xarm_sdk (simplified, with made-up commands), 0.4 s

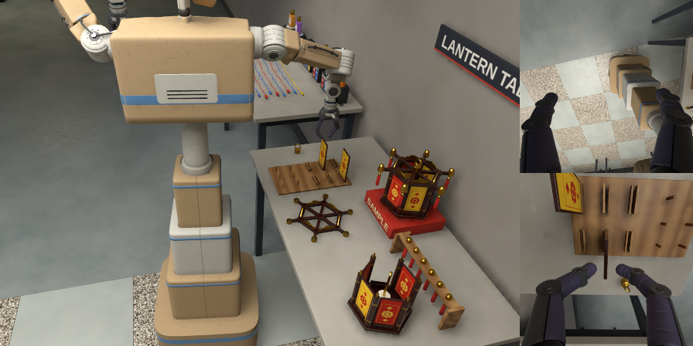R 263 -570 192, -1 1 -100, -15 99 1, 25, tips 0 -21 146, 0 20 147. L 352 280 572, 0 0 -100, 0 -100 0, 126, tips 0 75 146, 0 -74 147. Base. Camera -1325 -130 1231, 78 -7 -62, -7 -100 2
right.set_servo_cartesian([262.6, -570.5, 191.9, 179.4, -0.4, -171.1])
right.set_gripper_position(167)
right.move_thumb(0.0, -21.1, 145.9)
right.move_index(0.0, 20.3, 146.7)
left.set_servo_cartesian([351.7, 279.5, 571.9, -179.9, 0.1, 0.0])
left.set_gripper_position(850)
left.move_thumb(0.0, 74.6, 146.0)
left.move_index(0.0, -74.0, 146.6)
base.move(0.0, 0.0, 0.0)

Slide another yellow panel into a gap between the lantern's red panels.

right.set_servo_cartesian([262.2, -570.7, 135.7, 179.8, -0.2, -171.1])
right.set_gripper_position(169)
right.move_index(0.0, 20.1, 146.5)
left.set_servo_cartesian([351.7, 279.7, 571.8, -179.9, 0.2, 0.0])
base.move(0.1, 0.1, 0.0)
